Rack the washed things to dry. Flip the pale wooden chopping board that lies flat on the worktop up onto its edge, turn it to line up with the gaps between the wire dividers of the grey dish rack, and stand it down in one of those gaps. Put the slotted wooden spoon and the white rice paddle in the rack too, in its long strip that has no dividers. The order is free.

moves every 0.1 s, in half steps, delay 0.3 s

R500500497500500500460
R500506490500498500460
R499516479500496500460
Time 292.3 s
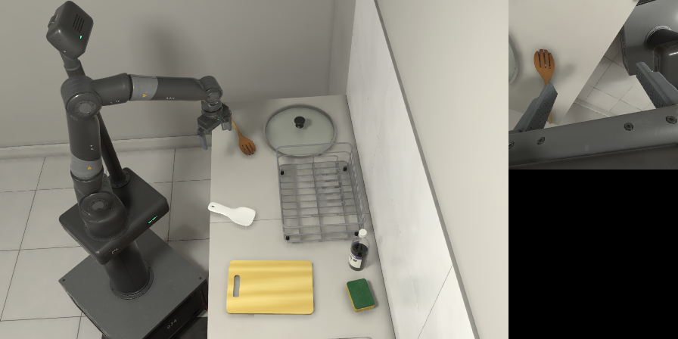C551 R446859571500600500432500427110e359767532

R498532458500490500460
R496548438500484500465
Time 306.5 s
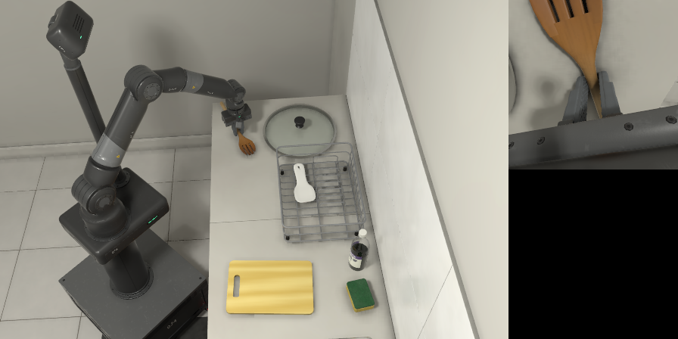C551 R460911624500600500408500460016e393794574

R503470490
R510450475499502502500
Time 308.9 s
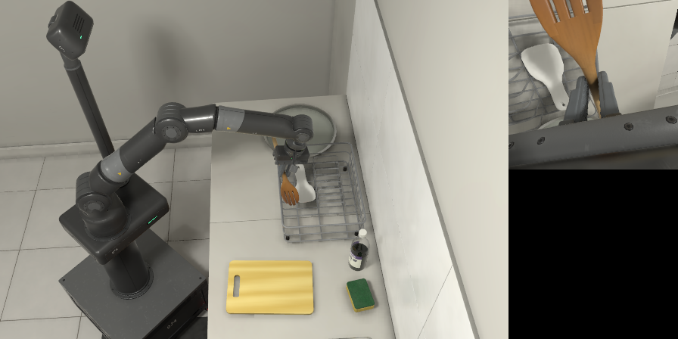C551 R507873533473596499405473483016e424807533

R503502490
hold
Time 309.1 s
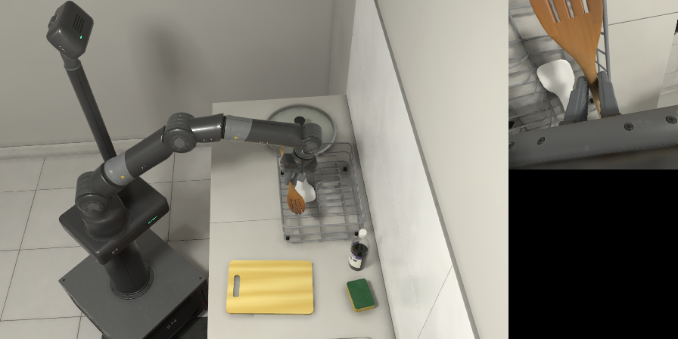C551 R510873527471596499406471484016e427811531

hold
hold
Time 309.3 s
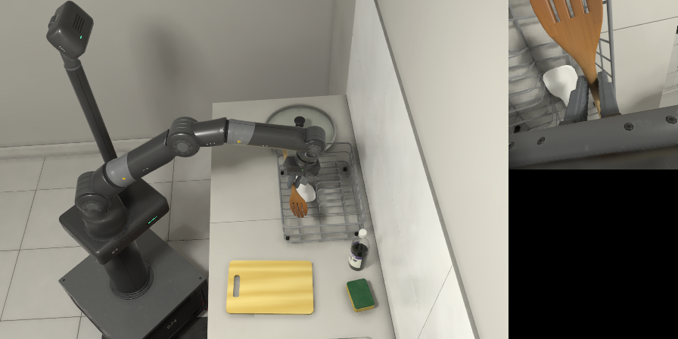C551 R512873525471596499406471485016e428812530

R501514498
R501532498
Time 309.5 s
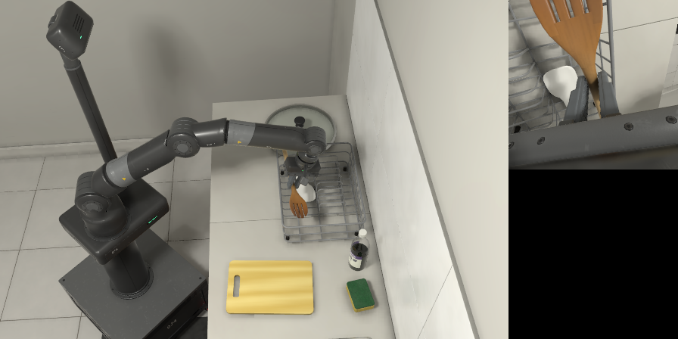C551 R512873525471596499406471485016e428812531

R501560498
R501580498
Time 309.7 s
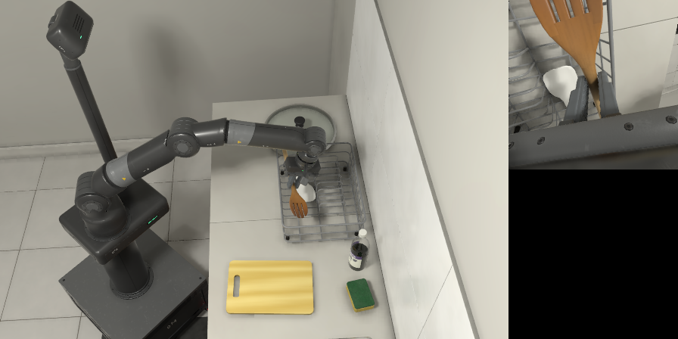C551 R512874525471596499406471485016e428812531

R501592498e514524514
R501590498
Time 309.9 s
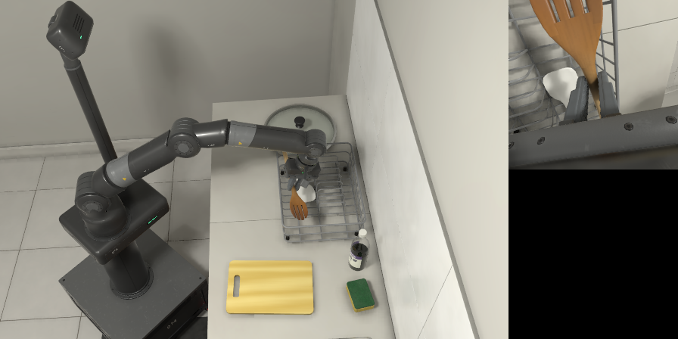C551 R512878525470596499406471485016e428812531

R501580498
R500560497
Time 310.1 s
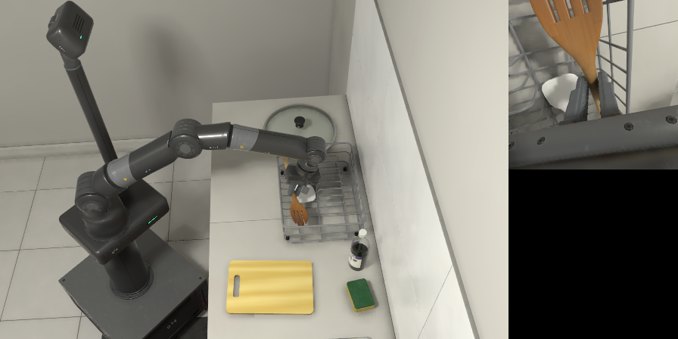C551 R512890525470595499406470485016e430815532

R500540497
R501522498
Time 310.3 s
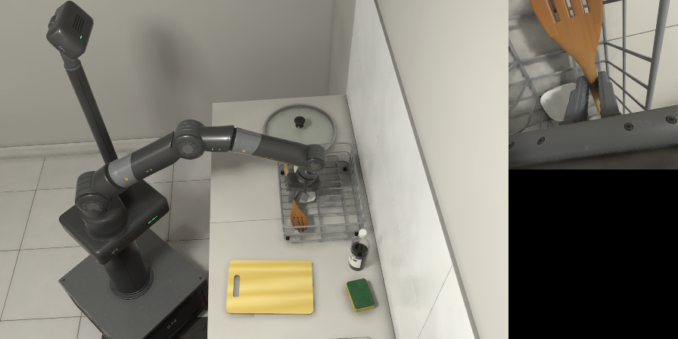C551 R512898525470595499406470485016e431818533

hold
hold
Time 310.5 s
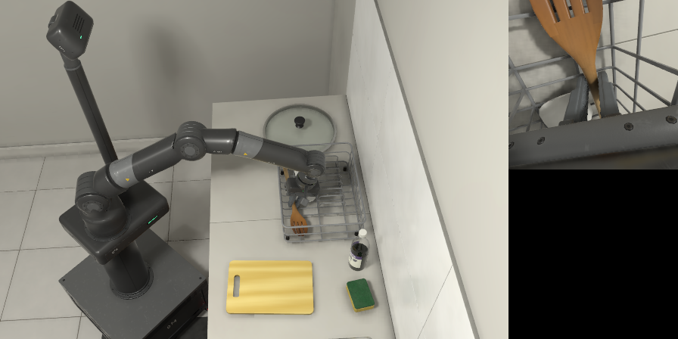C551 R512902525470595499406471485016e432819533

R498502499501500498510
R498502499501500498509
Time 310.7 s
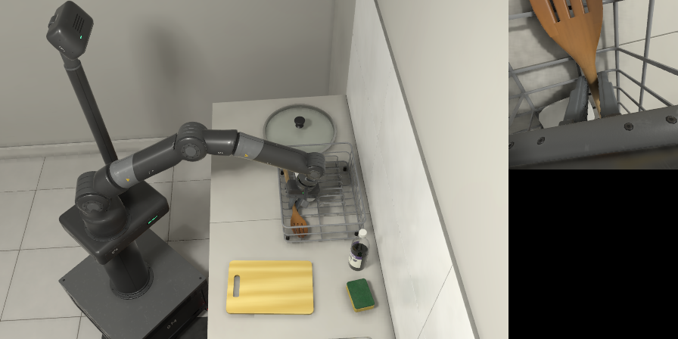C551 R512904525471596499406471485016e432820533

hold
R500502497
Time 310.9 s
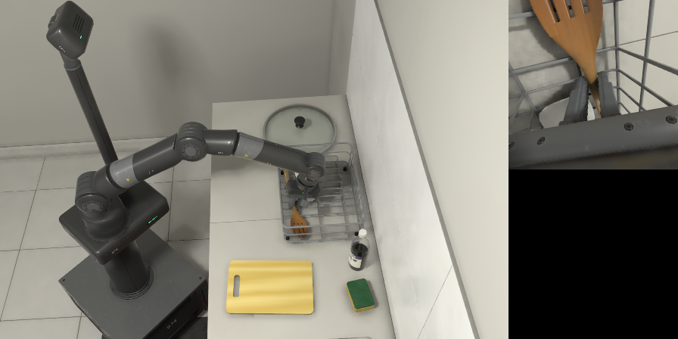C551 R512904525471596499406471485016e432820533

hold
hold
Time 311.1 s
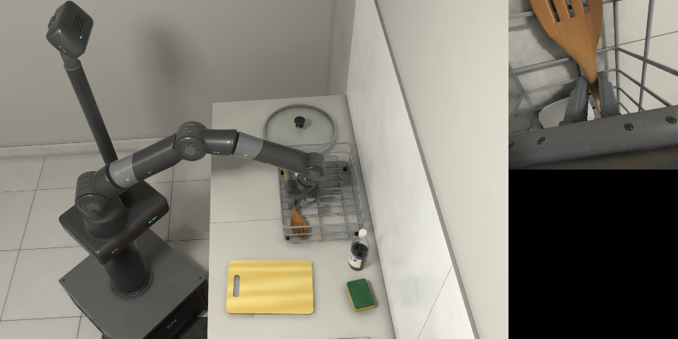C551 R512904525471596499405471485018e432819533

hold
hold
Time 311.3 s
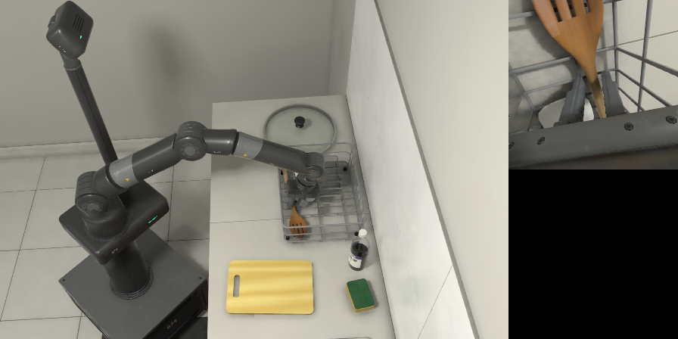C551 R512904525471596499405471485024e432819533

R500490497
R500474497
R500444497
R500422497
